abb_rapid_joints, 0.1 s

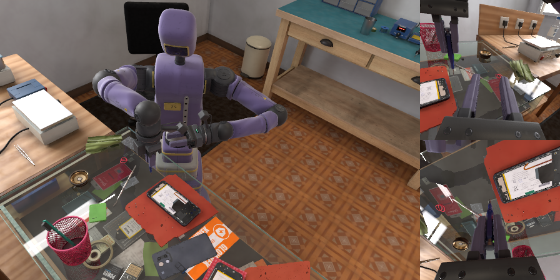R joints 128 18 -107 64 118 -98 102, 437 -82 116, 0 -1 -100, 85 52 -1, 9. L joints 80 58 -81 131 141 -3 118, 338 -21 103, 26 -97 0, -97 -26 0, 28. Torso joints 284. Camera 1036 -11 788, -71 11 -69, 7 99 9
T_ROB_R: MoveAbsJ [127.8,18.3,-106.5,64.2,118.0,-97.6,101.8], vmax, fine, tool0;
T_ROB_R: g_MoveTo 9.0;
T_ROB_L: MoveAbsJ [80.1,58.3,-81.1,131.3,141.5,-3.1,117.8], vmax, fine, tool0;
T_ROB_L: g_MoveTo 27.7;
Set_torso [283.7];

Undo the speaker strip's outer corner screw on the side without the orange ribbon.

T_ROB_R: MoveAbsJ [125.8,13.7,-108.8,52.4,117.7,-98.4,120.5], vmax, fine, tool0;
T_ROB_R: g_MoveTo 0.4;
T_ROB_L: MoveAbsJ [80.0,58.3,-81.0,131.4,141.5,-3.1,117.7], vmax, fine, tool0;
